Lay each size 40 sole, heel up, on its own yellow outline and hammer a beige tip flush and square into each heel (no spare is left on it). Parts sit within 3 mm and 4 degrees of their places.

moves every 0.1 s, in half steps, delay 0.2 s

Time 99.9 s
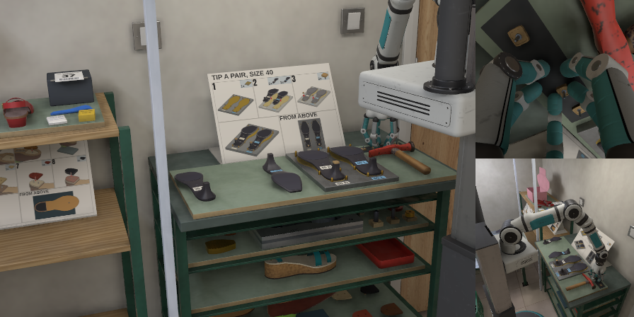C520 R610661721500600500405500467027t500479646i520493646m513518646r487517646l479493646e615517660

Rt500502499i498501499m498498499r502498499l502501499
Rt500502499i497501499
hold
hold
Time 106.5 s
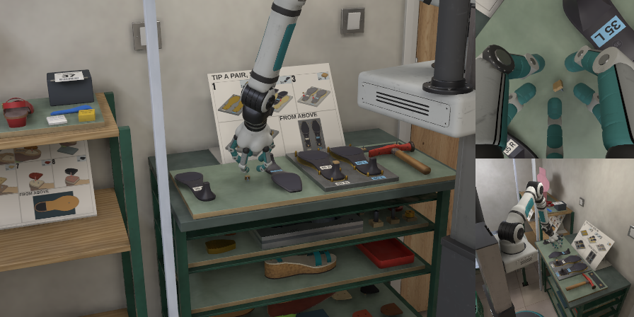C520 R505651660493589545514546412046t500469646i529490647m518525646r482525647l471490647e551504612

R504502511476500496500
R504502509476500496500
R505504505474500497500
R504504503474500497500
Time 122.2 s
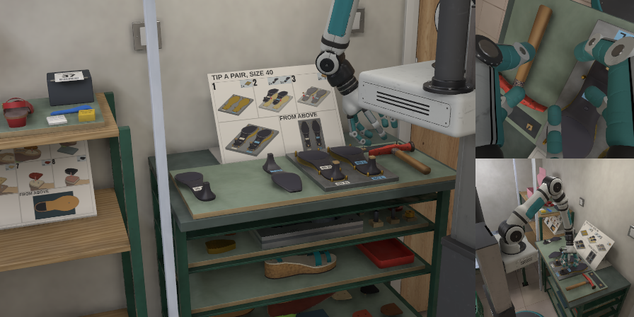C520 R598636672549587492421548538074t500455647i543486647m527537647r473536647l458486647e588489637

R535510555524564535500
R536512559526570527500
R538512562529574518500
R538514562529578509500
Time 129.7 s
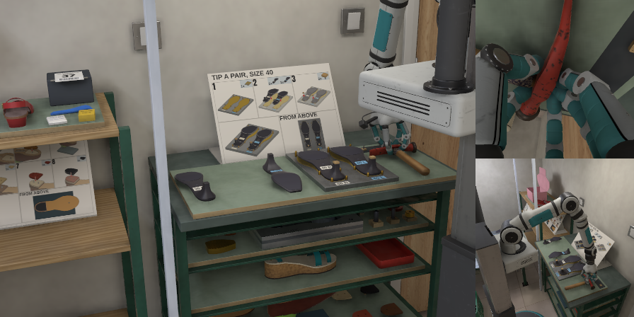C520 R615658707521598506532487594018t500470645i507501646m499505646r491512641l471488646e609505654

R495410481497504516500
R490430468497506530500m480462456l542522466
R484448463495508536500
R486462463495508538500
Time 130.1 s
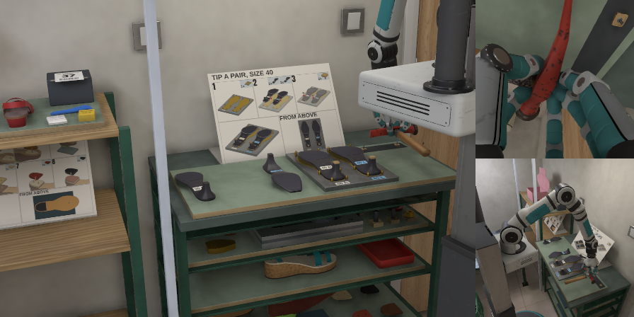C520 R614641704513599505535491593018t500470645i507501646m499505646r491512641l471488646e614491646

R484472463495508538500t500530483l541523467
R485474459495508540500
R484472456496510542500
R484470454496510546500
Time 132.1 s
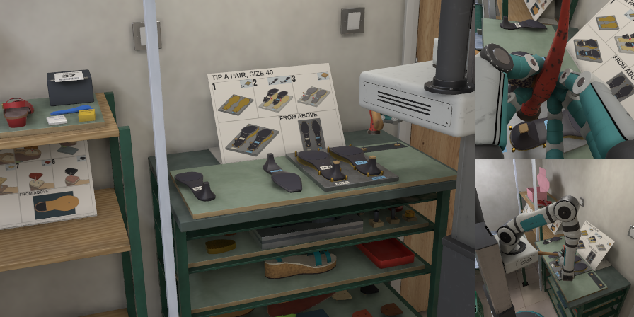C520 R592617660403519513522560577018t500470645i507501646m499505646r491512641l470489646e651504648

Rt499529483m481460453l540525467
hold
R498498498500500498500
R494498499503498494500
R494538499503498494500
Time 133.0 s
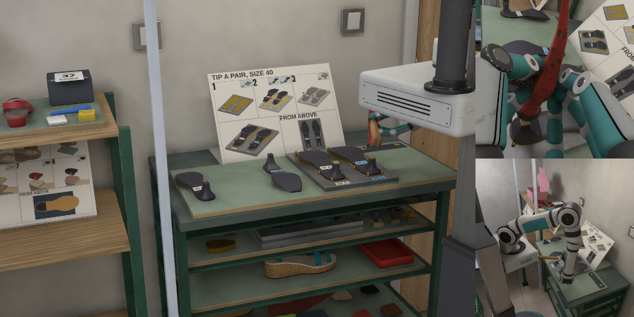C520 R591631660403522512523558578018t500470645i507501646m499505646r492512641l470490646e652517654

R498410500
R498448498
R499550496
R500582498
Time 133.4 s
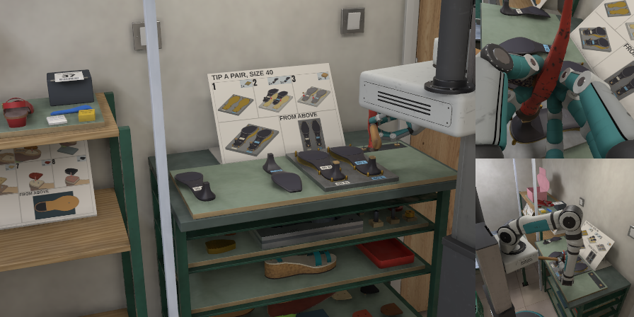C520 R591621661403522512523558578017t500470645i508500646m499505646r492511641l472487646e650506650

hold
R502464498t500531482l541520468
R500410498
R499448496t500530482l542518468
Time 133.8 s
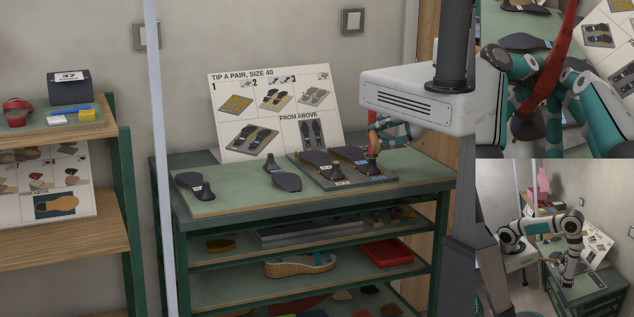C520 R591632661403522512523558578016t500470645i508500646m499504646r492511641l472487646e652514653

R499550496
R500582498
hold
R502464498
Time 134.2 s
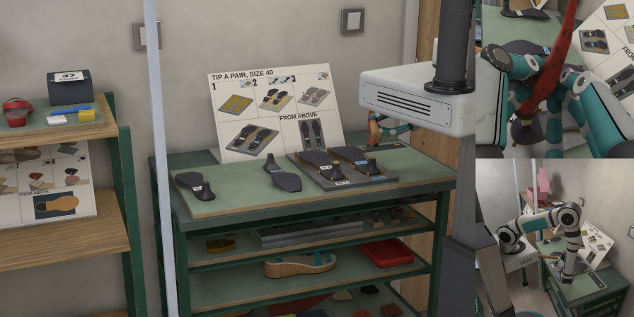C520 R591632660403522512523558578016t500470645i508500646m499504646r492511641l472487646e652517654

R500408498
R498406498
R499452496
hold
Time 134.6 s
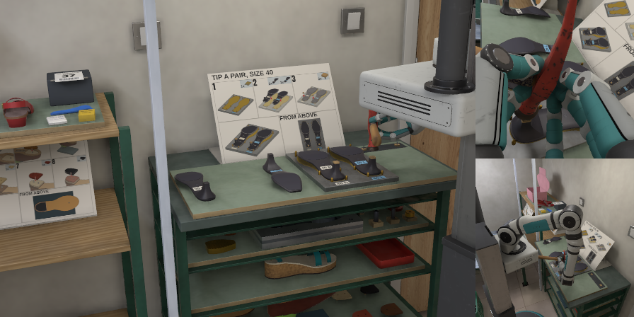C520 R591620661403522512523558578016t500470645i508500646m499504646r492511641l472487646e650503649

hold
hold
R501498496
hold
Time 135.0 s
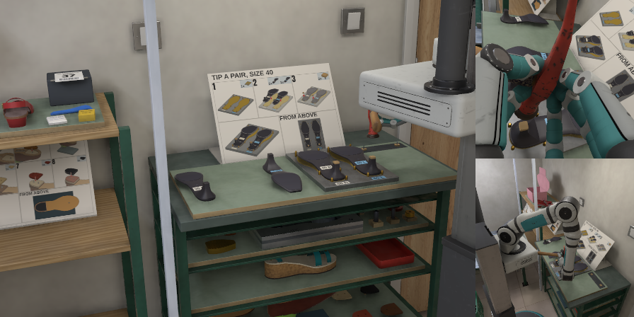C520 R591618661403522512523558578016t500470645i508500646m499504646r492511641l472487646e650502648

hold
hold
R481498492502498500500
R460498485502496500500
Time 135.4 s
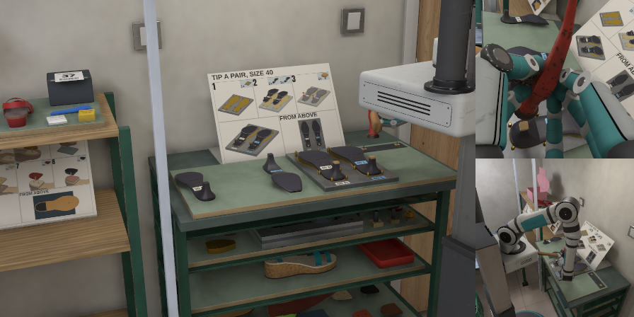C520 R591618660403522512523558578016t500470645i508500646m499504646r492511641l472487646e650502648

R435496478504492501500
R419496475506492499500
R415496474506492499500
R421496473504492499500
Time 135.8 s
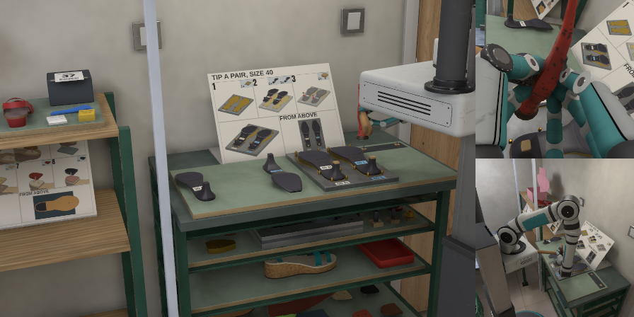C520 R578618657403522508519555581016t500470645i508500646m499504646r492511641l472487646e639502652

R441496479504492501500
R460496485
R481496492
R496506497500500500500
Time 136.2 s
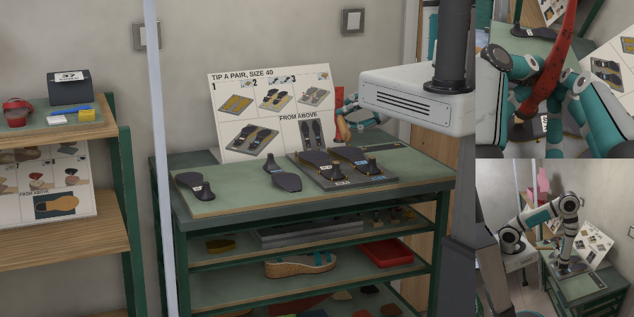C520 R564618652403522504515553584016t500470645i508500646m499504646r492511641l472487646e626502653

R502554498
R502600498
R500580498
R502524498
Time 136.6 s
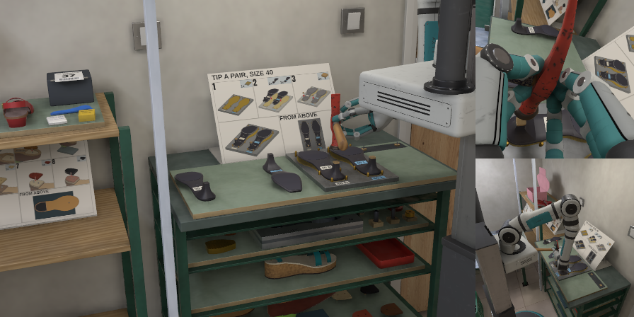C520 R563631652403522504515552584016t500470645i508500646m499504646r492511641l472487646e625514659

R502454498500500498500
R500406498
R500456498
R501556496
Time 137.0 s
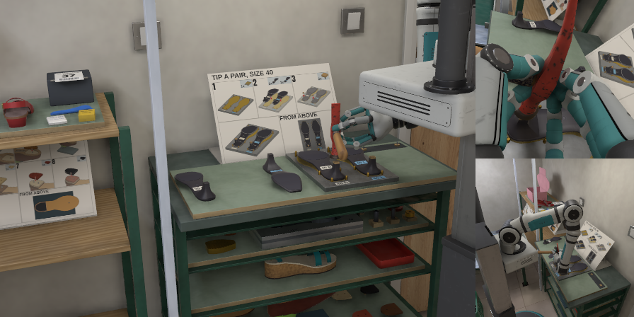C520 R564623652403522504515552584016t500470645i508500646m499504646r492511641l472487646e625507656

R500582500
R502538500
R502466498
R500410498
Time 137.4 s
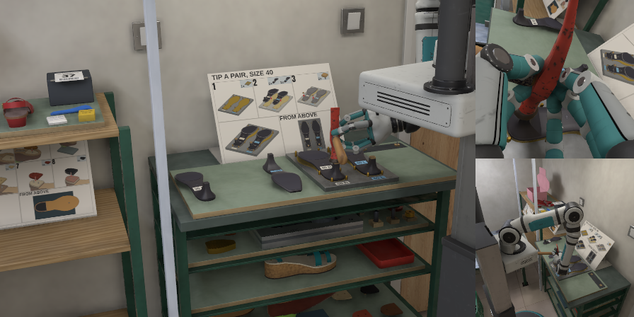C520 R564632652402521503514553584016t500470645i508500646m499504646r492511641l472486646e625517660

R500440498
R503540496
R502584498
R502550500
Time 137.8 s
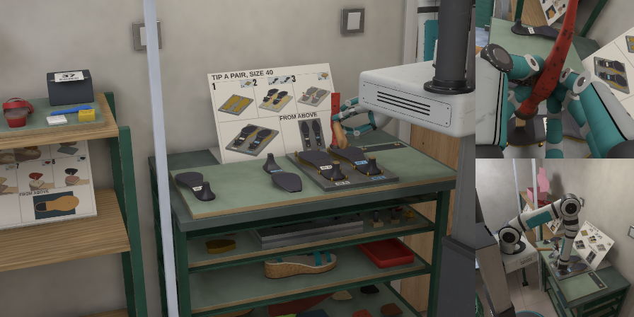C520 R564629652403522504515552584016t500470645i508500646m499504646r491511641l472487646e625511658

R502480498
R500420498
R498400498
R501440496
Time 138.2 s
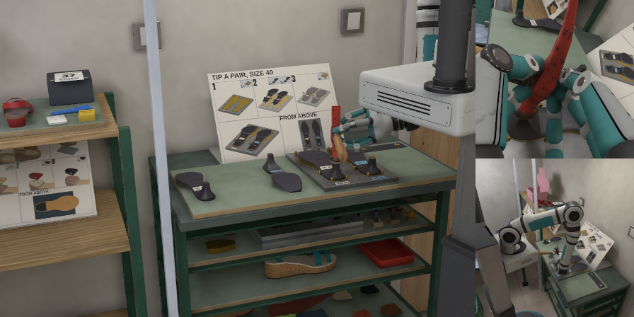C520 R564625653403522504515552584016t500470645i508500646m499504646r491511641l472487646e625510657

R501482496
hold
hold
hold
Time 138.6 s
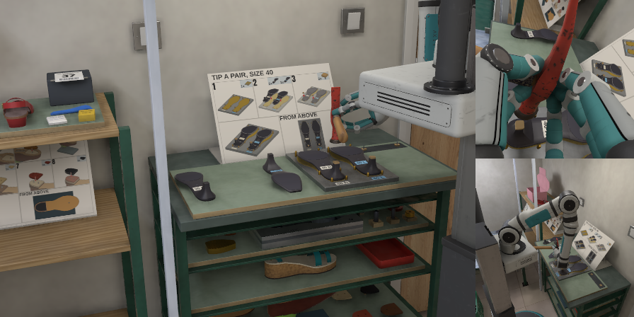C520 R563618652403522504515552584016t500470645i508500646m499504646r491511641l472487646e625502653

hold
R504496499
R504496501
hold
hold
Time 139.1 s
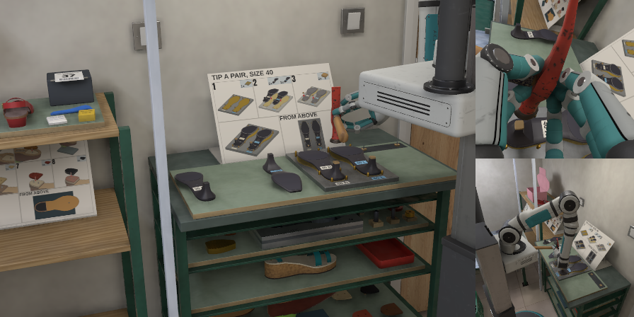C520 R564617652403522504515552584016t500470645i508500646m499504646r491511641l472487646e625502653

hold
R507486505499498494500
R516478515501498486500
R529490530503496474500
R541510542505492462500
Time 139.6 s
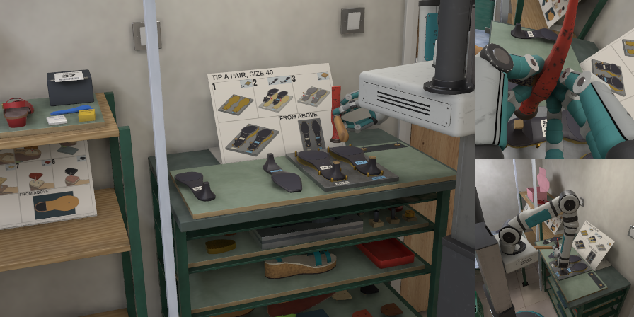C520 R565616654403525503516552584016t500470645i508500646m499504646r491511641l472487646e626497650

R549522554506492454500
R552524558507492452500
R551522556505492452500
R551522556505492452500
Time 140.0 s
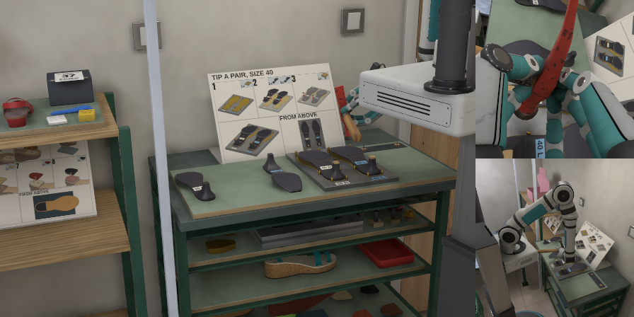C520 R575620665416555500526540588016t500470645i508500646m499504646r491511641l472486646e626487643

R551524556505492452500
R549524556507492450500
R549524556507492450500
R549524556505492452500
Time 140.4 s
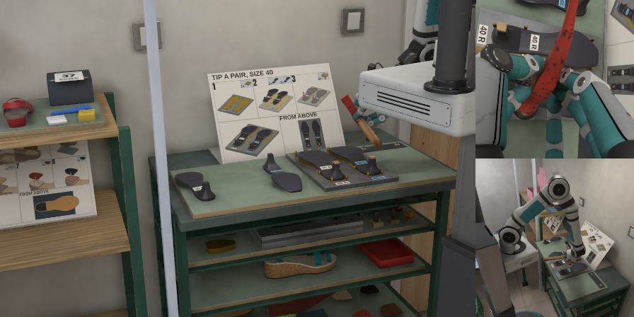C520 R585626676437578498532528591016t500470645i508500646m499504646r491511641l472486646e623482639

R547524553505492452500
R545524553507492452500
R542522548506492456500
R539520544505494460500
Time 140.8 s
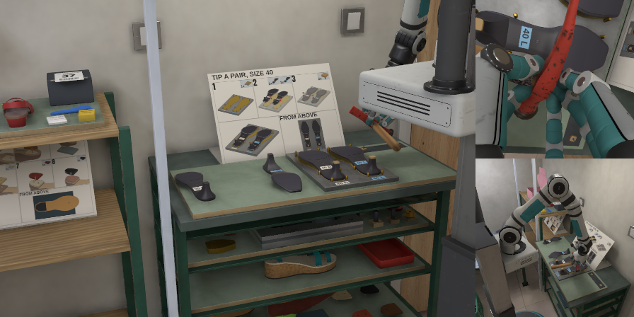C520 R596632688468595499533512594016t500470645i507500646m499504646r491511641l472486646e618484640

R537520541505494460500
R537520541505494462500
R537522541505494462500
R536534539505494462500
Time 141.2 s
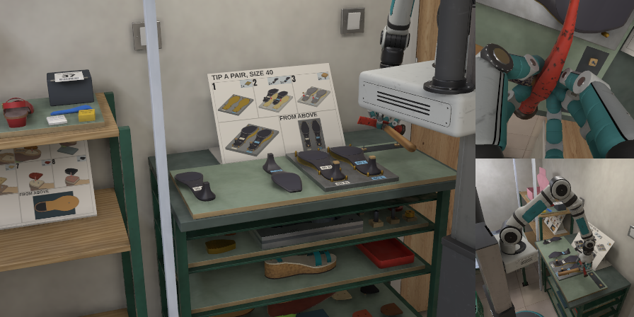C520 R605637698496600502530499595016t500470645i507500646m499504646r491511641l472486646e613488644

R534552537505494464500
R524570525503496474500
R510578510
R502566498
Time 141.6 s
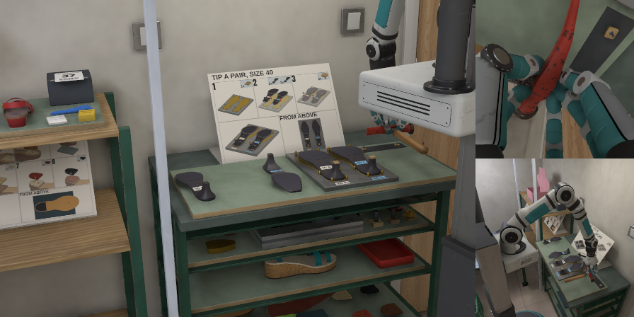C520 R613647707520598506524489596016t500470645i507500646m499504646r491511641l472486646e609500652

R501544494500498498500
R501522496
hold
hold
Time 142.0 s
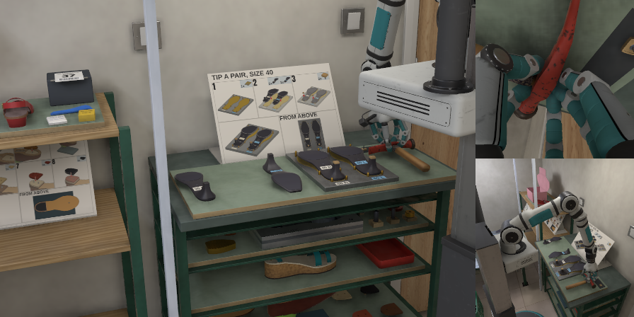C520 R614659708523597507523488597016t500470645i507500646m499504646r491511641l472486646e608509656

hold
Rt500521490i471507475m485474475r513484485l531514482
Rt500505498i492502495m496493495r503496497l508503497
Rt500499500i501500500m500500499r499500500l501500500
Rm501500499l500500499
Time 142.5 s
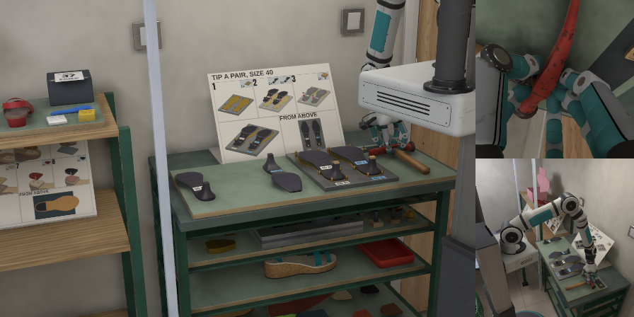C520 R614660708523597507523487597018t500469645i508500647m499505646r491511642l471486647e608509656

R500496498i499500499m500500499r500500499
Rt500500499i499500498m500500499r500500499l500500499
Rt500498499i501499498m502502499r499502499l498500499
R500496498t500492500i507496499m507507500r494510502l493500499
Rt500486501i513493500m512513501r491514504l489501500
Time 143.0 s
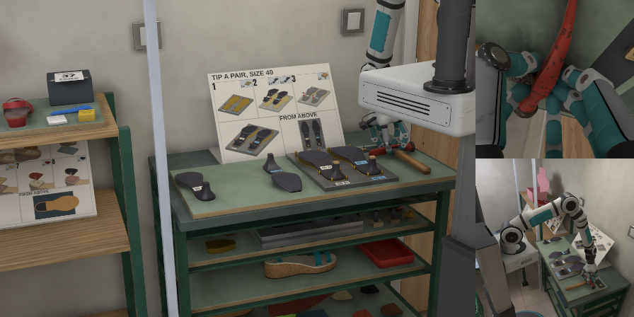C520 R614660708523597507523488597023t500466645i512499647m500507645r489513642l468485646e608509656

Rt500483501i518492500m516517502r489516504l488500500
R502498498t500487501i521492501m516519502r490515503l489499501
R502494498t500490500i522492500m516519500r491513501l490498500
R502474498t500491500i520493500m514519500r492512501l490497500
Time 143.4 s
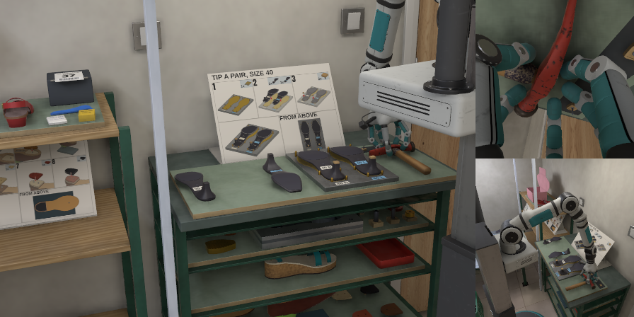C520 R614659708523597507523488597062t500449646i529491646m516523647r478530646l456485646e608509656

R501452496t500490500i516494500m512516500r493511500l489497500
R503422492t500494500i510496500l493498500
R506402487t500498500r497504500l497499500
R512396478t500501500l501500500
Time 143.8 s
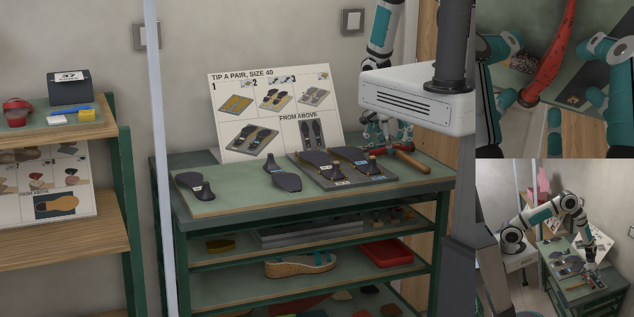C520 R614650707523597507523488597097t500438646i550484647m531543647r469543646l444482647e608501652

R516406470t500502500
R515428474t500503500i501500500l502501500
R511452482t500503500l503501500
R508476491t500503500
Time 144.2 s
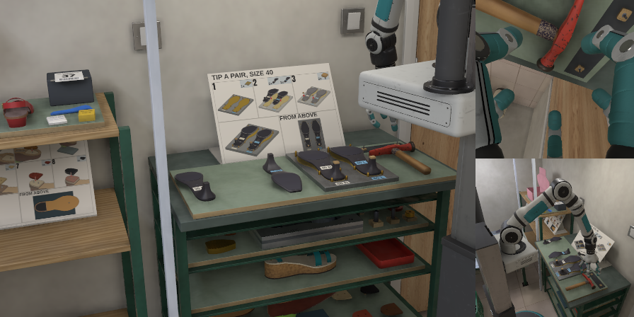C520 R617632703523597507523487597098t500439646i552483647m532545647r468544646l445482647e611485641

Rt500503500
Rt500503500
R500498498
hold
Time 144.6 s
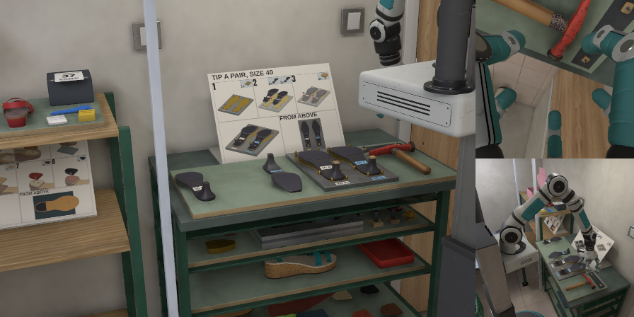C520 R618628701523597507523488597096t500442646i553483647m532545647r468544647l447483647e612483639

Rt500501500
hold
hold
hold
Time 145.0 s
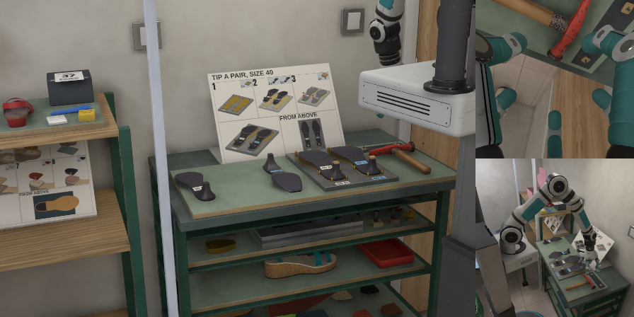C520 R618627701523597507523488597095t500444646i553483647m532545647r468544647l447483647e612483639

hold
hold
hold
hold
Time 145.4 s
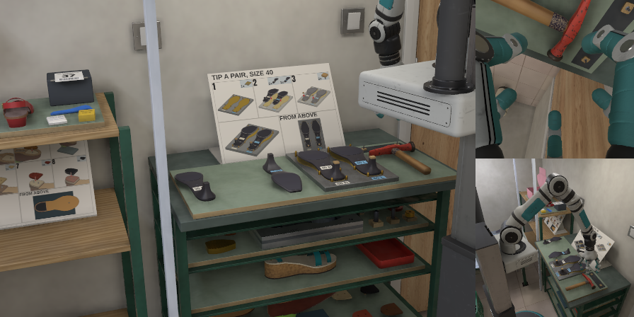C520 R618627701523597507523488597095t500444646i553483647m532545647r468544647l447483647e612483639

done
